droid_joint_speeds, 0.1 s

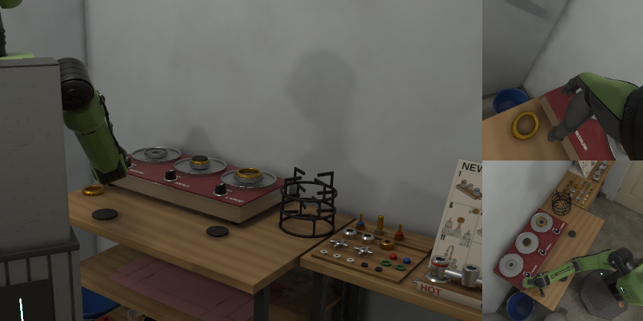R joints 27 21 98 -94 24, 580 -339 943, -3 -7 -100, 87 -50 1, 88, tips 15 -4 124, 23 98 125, 7 98 125, -10 40 66. Torso joints 726. Base. Camera -1465 71 1559, 87 -39 -30, -41 -91 2

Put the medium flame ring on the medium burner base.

[-0.41, -0.18, 0.03, 0.55, -0.23, 0.09, 0.000, 0.000, 0.000, 0.000, 0.000, 0.000, 0.000, 0.000, 0.000, 0.000, 0.000, 0.000, 0.000, 0.000, 0.000, 0.00]
